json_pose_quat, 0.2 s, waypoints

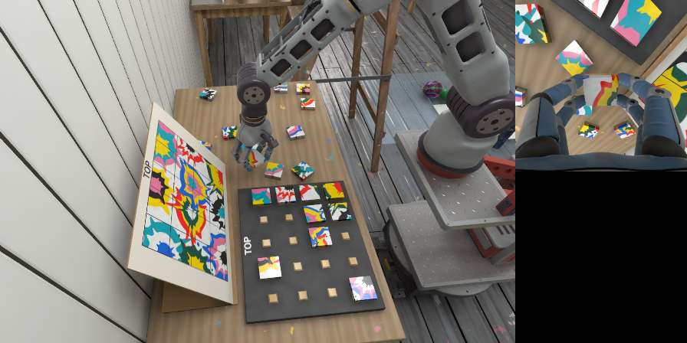R 857 -33 74, 1 0 -100, 83 56 1, 45, tips 18 -31 146, 18 30 146, -18 30 146, -18 -31 146. Camera 896 555 746, -5 -62 -78, -100 9 -1
{"arm": {"position": [0.857, -0.033, 0.074], "rotation": [0.005, 0.470, 0.883, 0.001], "gripper": 0.045, "thumb": [0.018, -0.031, 0.146], "index": [0.018, 0.030, 0.146], "middle": [-0.018, 0.030, 0.146], "ring": [-0.018, -0.031, 0.146]}}

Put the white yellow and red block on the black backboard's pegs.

{"arm": {"position": [0.828, 0.030, 0.074], "rotation": [0.001, 0.519, 0.855, 0.005], "gripper": 0.030, "thumb": [0.018, -0.021, 0.144], "index": [0.018, 0.017, 0.142], "middle": [-0.018, 0.018, 0.143], "ring": [-0.018, -0.017, 0.143]}}
